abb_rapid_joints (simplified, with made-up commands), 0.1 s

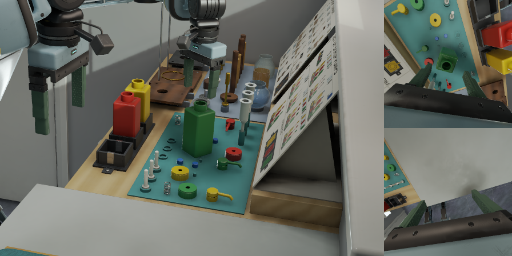R joints 139 53 -86 109 -70 106 -121, 443 -263 308, 0 -1 -100, 0 -100 1, 110. L joints 124 47 -91 96 96 -94 -72, 531 265 179, -1 0 -100, -86 51 1, 75. Torso joints 407. Base. Camera 887 -1062 717, -24 87 -43, 95 30 6
T_ROB_R: MoveAbsJ [138.9,52.9,-85.8,108.9,-69.7,106.3,-120.7], v10, fine, tool0;
T_ROB_R: g_MoveTo 110.0;
T_ROB_L: MoveAbsJ [124.0,47.2,-91.4,96.2,95.6,-93.9,-71.5], v10, fine, tool0;
T_ROB_L: g_MoveTo 75.2;
Set_torso [406.9];
Set_base [0.0,0.0,0.0];

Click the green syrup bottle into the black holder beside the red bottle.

T_ROB_L: MoveAbsJ [123.1,47.2,-91.2,95.6,94.9,-93.0,-76.3], v60, fine, tool0;
Set_base [-0.1,0.1,0.0];
